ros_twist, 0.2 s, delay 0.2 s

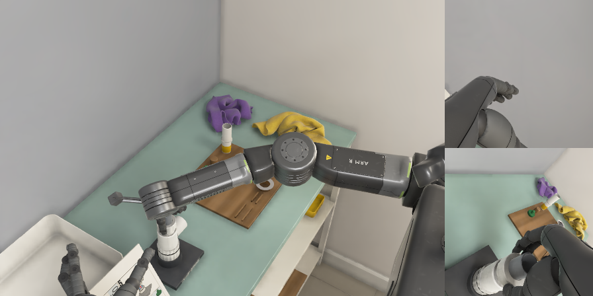R 611 -55 173, -1 -1 -100, 36 -93 1, 44, tips 15 16 124, 24 75 125, 6 75 125, -10 43 56, -22 42 51. L 484 281 520, 42 -89 17, -90 -43 -1, 96, tips 15 12 123, 21 -106 124, 4 -106 125, -13 -107 122, -28 -104 102. Base. Camera 139 614 1142, 32 -68 -66, -90 -44 2

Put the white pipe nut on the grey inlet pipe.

right_twist: {linear: {x: 0.005, y: 0.002, z: 0.003}, angular: {x: -0.01, y: 0.01, z: 1.47}}
right_gripper: {position: 0.051}
right_thumb: {thumb_x: 0.000, thumb_y: -0.012, thumb_z: 0.000}
right_index: {index_x: 0.001, index_y: 0.012, index_z: 0.000}
right_middle: {middle_x: 0.000, middle_y: 0.011, middle_z: 0.000}
right_ring: {ring_x: 0.000, ring_y: 0.000, ring_z: 0.000}
right_little: {little_x: 0.000, little_y: 0.000, little_z: 0.000}
left_twist: {linear: {x: 0.000, y: 0.000, z: 0.000}, angular: {x: 0.00, y: 0.00, z: 0.00}}
left_gripper: {position: 0.096}
left_thumb: {thumb_x: 0.000, thumb_y: 0.000, thumb_z: 0.000}
left_index: {index_x: 0.000, index_y: 0.000, index_z: 0.000}
left_middle: {middle_x: 0.000, middle_y: 0.000, middle_z: 0.000}
left_ring: {ring_x: 0.000, ring_y: 0.000, ring_z: 0.000}
left_little: {little_x: 0.000, little_y: 0.000, little_z: 0.000}
cmd_vel: {linear: {x: 0.000, y: 0.000}, angular: {z: 0.00}}
